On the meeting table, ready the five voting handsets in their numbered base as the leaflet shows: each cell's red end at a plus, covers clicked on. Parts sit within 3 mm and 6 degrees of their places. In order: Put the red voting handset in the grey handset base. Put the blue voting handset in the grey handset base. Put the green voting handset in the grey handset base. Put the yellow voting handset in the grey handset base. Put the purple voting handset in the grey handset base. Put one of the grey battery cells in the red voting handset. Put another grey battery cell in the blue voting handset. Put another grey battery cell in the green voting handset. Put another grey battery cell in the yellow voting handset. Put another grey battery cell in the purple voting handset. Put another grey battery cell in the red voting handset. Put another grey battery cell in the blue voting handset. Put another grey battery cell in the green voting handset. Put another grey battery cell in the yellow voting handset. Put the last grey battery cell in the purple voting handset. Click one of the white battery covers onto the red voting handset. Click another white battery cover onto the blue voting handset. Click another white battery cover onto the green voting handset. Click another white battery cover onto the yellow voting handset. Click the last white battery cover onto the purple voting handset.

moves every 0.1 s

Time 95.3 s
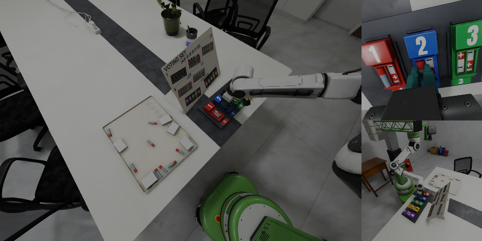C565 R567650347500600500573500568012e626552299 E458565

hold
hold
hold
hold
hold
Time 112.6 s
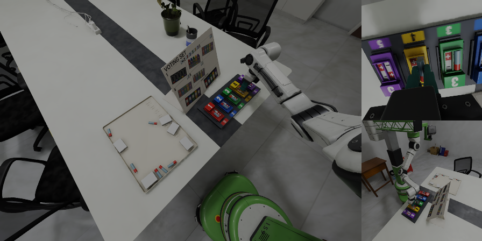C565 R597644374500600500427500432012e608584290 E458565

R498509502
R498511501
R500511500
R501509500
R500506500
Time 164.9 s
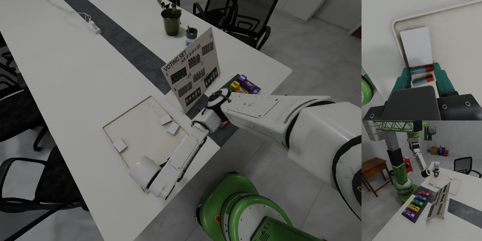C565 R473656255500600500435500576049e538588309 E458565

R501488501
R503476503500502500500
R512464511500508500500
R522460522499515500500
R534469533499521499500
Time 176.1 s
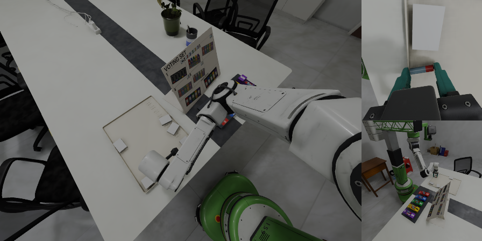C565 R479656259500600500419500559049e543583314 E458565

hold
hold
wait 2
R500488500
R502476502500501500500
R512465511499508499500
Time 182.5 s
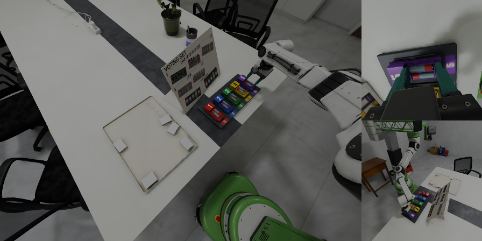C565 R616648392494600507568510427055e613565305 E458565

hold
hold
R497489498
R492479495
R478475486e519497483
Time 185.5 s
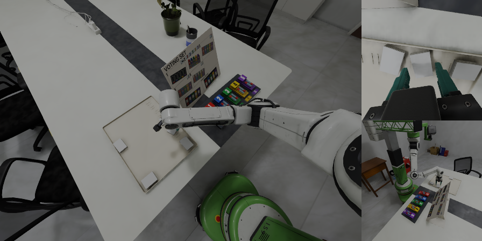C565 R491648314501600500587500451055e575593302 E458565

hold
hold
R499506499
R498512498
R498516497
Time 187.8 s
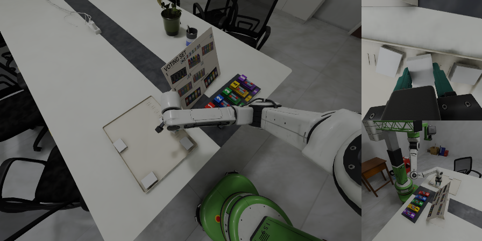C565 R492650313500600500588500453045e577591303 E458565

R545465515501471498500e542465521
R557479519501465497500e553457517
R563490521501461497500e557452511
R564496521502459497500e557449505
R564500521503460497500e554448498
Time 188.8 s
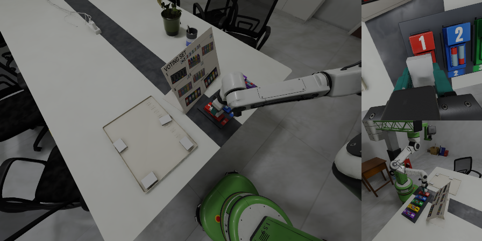C565 R551641333501599510574493566045e625547304 E458565

R509511503500498500500
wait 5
R499500500
hold
hold
R500499500
hold
R500500500
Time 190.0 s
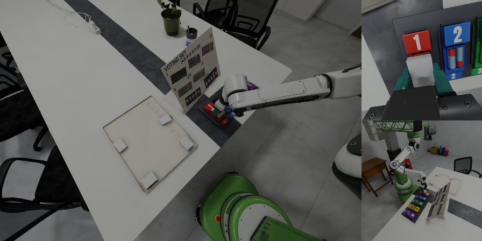C565 R553644334501599510573493568044e625548303 E458565

R500504500
R500509500500501499500
R500509500
R500507500500500500500
R500503501
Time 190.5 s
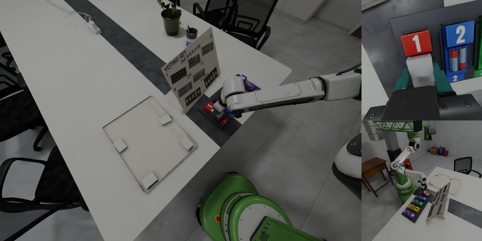C565 R553647334502599510574492567044e624550303 E458565

R500501503
R500502503498500500500
R500504501495500500500
R500504500494500501500
R500503499494500501500
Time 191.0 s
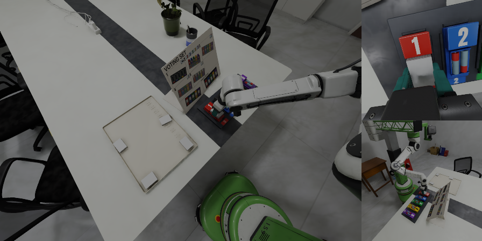C565 R553649335501600504574496567044e623550305 E458565

R500501499
hold
R500500500499500500500
hold
hold
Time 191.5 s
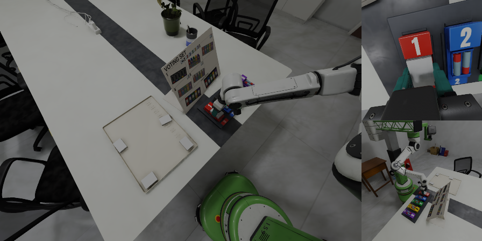C565 R553649335500600500574499568044e622549306 E458565

R500504500
R500508500499500500500
R500509500498500500500
R500509500
R500510500
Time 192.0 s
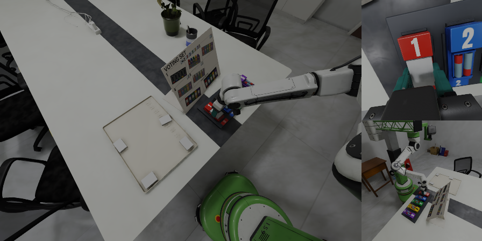C565 R553651335500600499574500568045e621550306 E458565

hold
R500507500
R500502500
R500498500
R500495500
R500495500
hold
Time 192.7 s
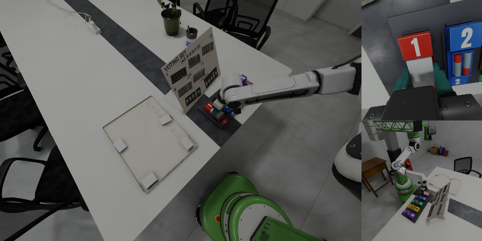C565 R553650335501600499574501568044e622549307 E458565

hold
hold
R500502500
R500504500500500500511
R499503500
R500501500
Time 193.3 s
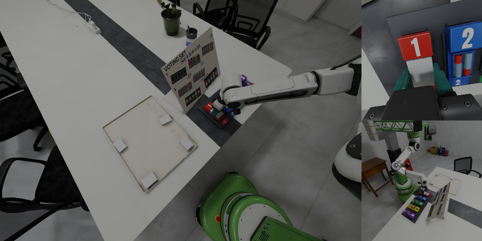C565 R553651335501600499574500568044e621549307 E458565

hold
hold
hold
hold
hold
R499489499
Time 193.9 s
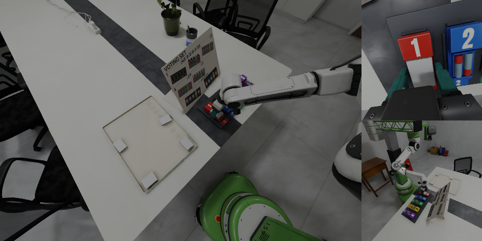C565 R553651335501600499574501568055e621550307 E458565

R495477498500499500500e502484505
R480470491500492500500e495481514
R464471483500483500500e485485522
R451480477500476500500e471494530
R444490476500471500500
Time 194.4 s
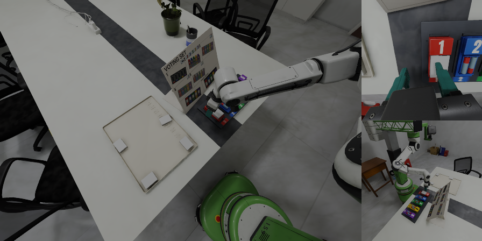C565 R540638329501600499557500582055e615543315 E458565

R440497478500467500500
R438499482500465501500
R437500490500464501500
R436500497500464500500
R436500504500466500500e430492524
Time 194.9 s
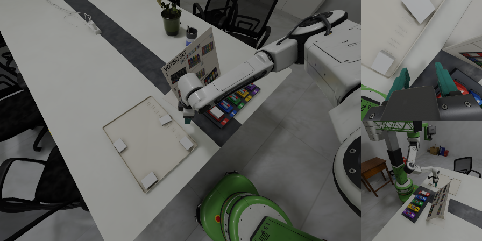C565 R507637322501600500496500600056e584544333 E458565

R437502509500468501500e433491517
R442511511500472501500e439498509
R450519510500477501500e447507502
R468523506500486501500e466511498
R487522503e484514496
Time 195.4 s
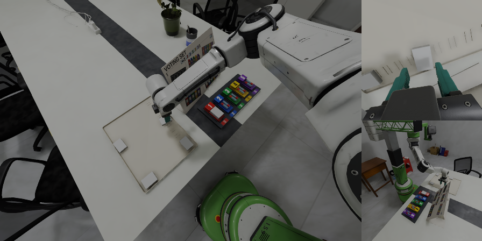C565 R480643326500600499453501588055e553544337 E458565

R498514502
hold
hold
hold
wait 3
R501500500
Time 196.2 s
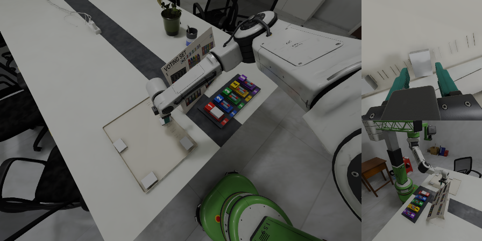C565 R478648327500600500452500588055e553547337 E458565

hold
hold
hold
R500506499
R500512499
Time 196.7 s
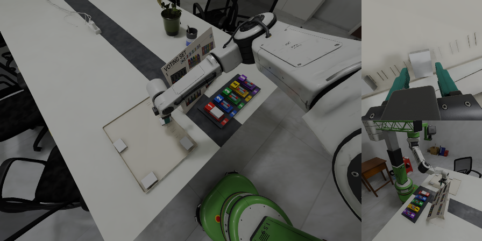C565 R479650327500600500452500588055e553548337 E458565

R500516499501499500500
R500516500
R500514500500500500500
R501511501
hold
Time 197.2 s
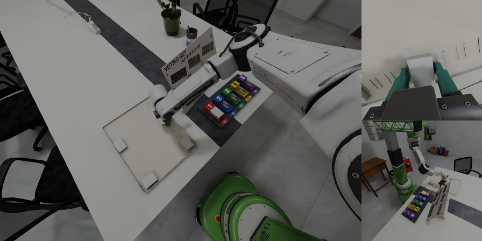C565 R479657327500600500452500587055e551553335 E458565

R500501500
hold
R500500500500500500477
hold
hold
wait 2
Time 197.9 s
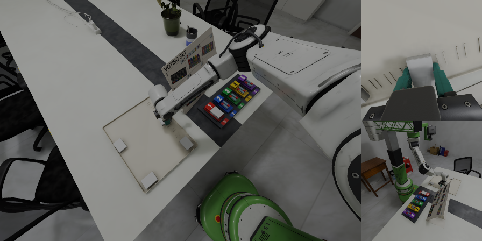C565 R479657327500600500452500587045e551553334 E458565

hold
hold
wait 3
R500490499
R501478499500501500500
R507464501500505500500e514477508
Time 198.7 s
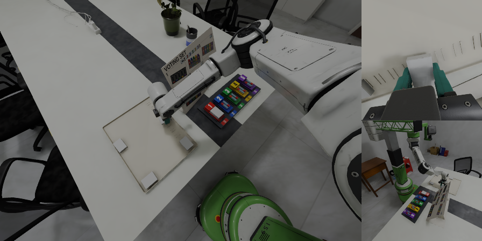C565 R479653326500600500452500588044e552551335 E458565

R516456501500511501500e525474508
R533463500500516501500e541477505
R548476501501520501500e555488498
R557489504501523501500e563496491
R559496507501525501500e564499485
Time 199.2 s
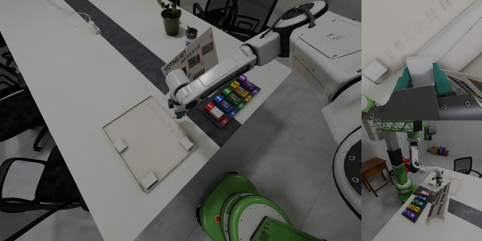C565 R501637328498600502485498599044e576542336 E458565

R559500510501526501500
R558500513501527501500
R558501516501528501500
R558500517502528501500
R557500518502527501500e547496468
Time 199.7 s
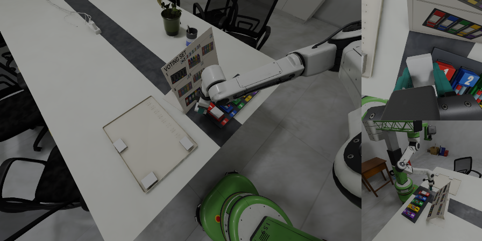C565 R532637335497600506536495593044e608542322 E458565

R557500519502526500500e541493469
R558501520502524500500
R557502519502522500500
R554505518502519500500
R548509517501515500500
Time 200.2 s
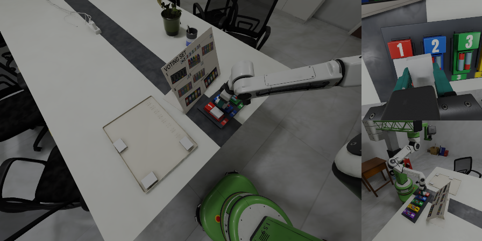C565 R562639346500600510570493571044e627540304 E458565

R533513511501509500500
R517515506
R506510502
R502503501500500499500
hold
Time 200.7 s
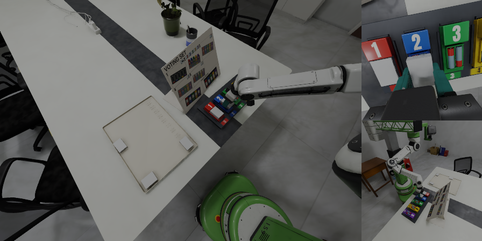C565 R569644348501599510573492568044e629542300 E458565

hold
R499504500
R499509499e496505503
R499509499
R500506500
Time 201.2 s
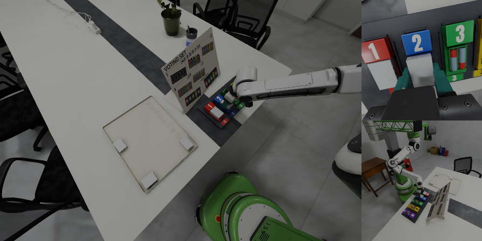C565 R568647348502599510573492567044e628544301 E458565

R500504502
R500502503499500500500
R500502502497500500500
R501503501495500501500
R500504500494500501500
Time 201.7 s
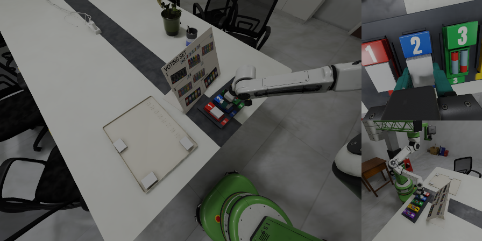C565 R569649349501600505573496568044e627544303 E458565

R500503500494500500500
R499502500496500500500
R500500500
hold
hold
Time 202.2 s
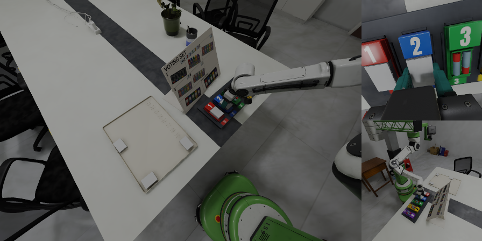C565 R569649349500600500573500568044e625543305 E458565

R500504500
R500507500499500500500
R500508500
R500510500499500500500e498512497
R500511500e499517494
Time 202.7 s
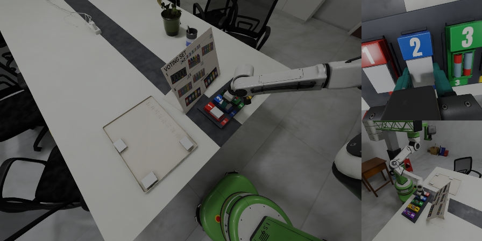C565 R569651349500600499573500568044e624545305 E458565

Re499516494
R500506500
R500502500
R500498500
R501495500
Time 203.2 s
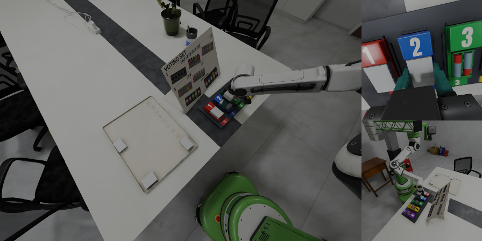C565 R569650349500600499573500568044e625547303 E458565

R501495500
hold
hold
hold
hold
R500502500
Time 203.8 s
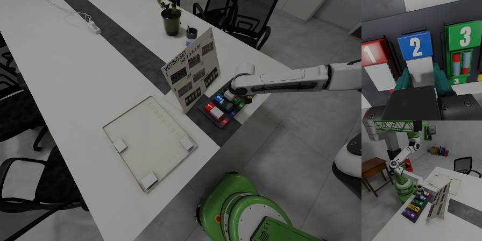C565 R569649349500600499573501568044e625546303 E458565

R500505500500500500511
hold
hold
hold
hold
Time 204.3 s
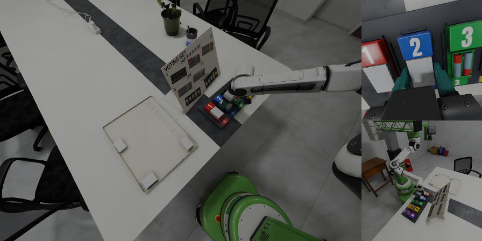C565 R569651349500600499573501568050e625547303 E458565

hold
hold
hold
R499490499
R496480497
R486473488
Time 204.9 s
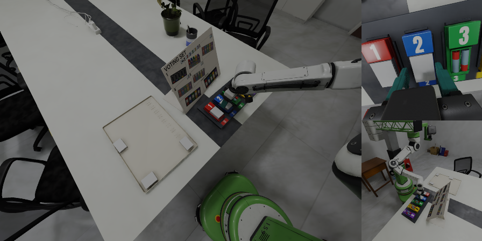C565 R567645348501600499573500568055e626545303 E458565

R475472477500501500500
R465478468
R460488462
R456495459500500500500e488516508
R456498460e484520510
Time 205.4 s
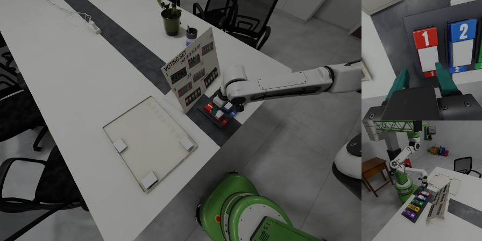C565 R547637329501600499574500567055e624547305 E458565

R456500460500501500500e479525511
R456501460
R456500460
R456500459500501501500
R456502459
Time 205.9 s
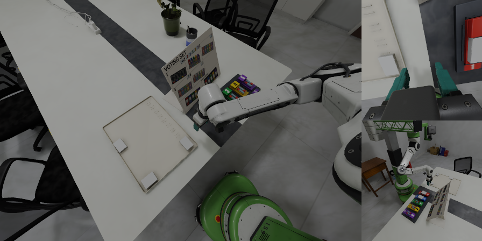C565 R526637310500600500575500566055e610562311 E458565

R457506460
R461513464500500500500
R467520470
R480522481
R492520492
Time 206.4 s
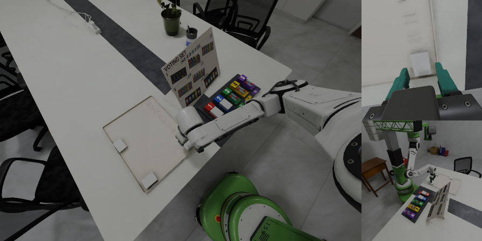C565 R508645293500600500575500566055e591578311 E458565

R498512498
hold
hold
hold
R502505498
R504511496
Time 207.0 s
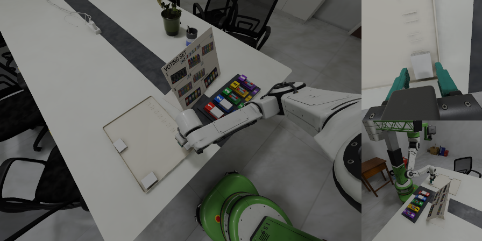C565 R508649293500600500575500566055e590580310 E458565

R503516496
R502517498500499500500
R501515499
R500511500
R500506500
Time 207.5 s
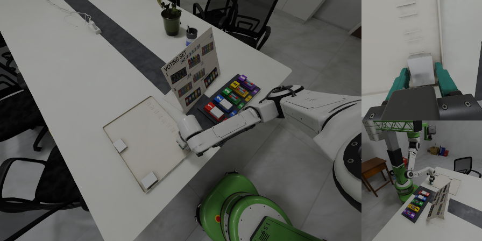C565 R508657291500600500575500567055e590581308 E458565

hold
hold
R500499500500500500477
hold
hold
hold
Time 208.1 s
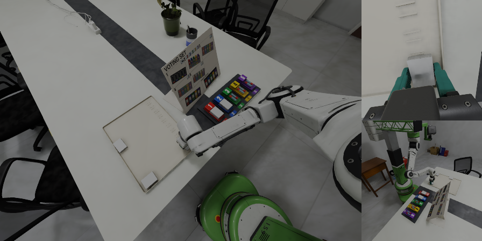C565 R508657291500600500575500567049e590582308 E458565

hold
hold
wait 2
R500489500
R502477502
R510464509501500500500
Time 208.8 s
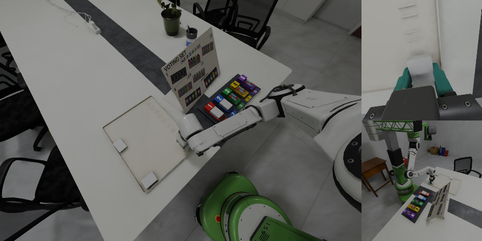C565 R509653292500600500575500567044e591580309 E458565

R519458518e522472512
R531465529501500499500
R540477538501500499500
R545489542502500500500
R546495543
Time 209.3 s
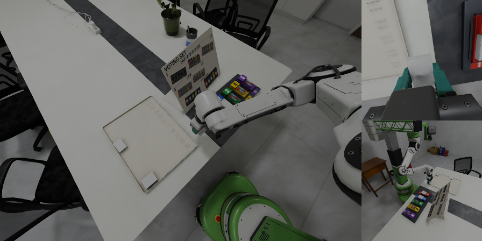C565 R526637308500600502575498567044e609562311 E458565

R546499544502499499500
R546500544502499499500
R546500544502500500500
R547499544503500500500e523470488
R547499543e518471491
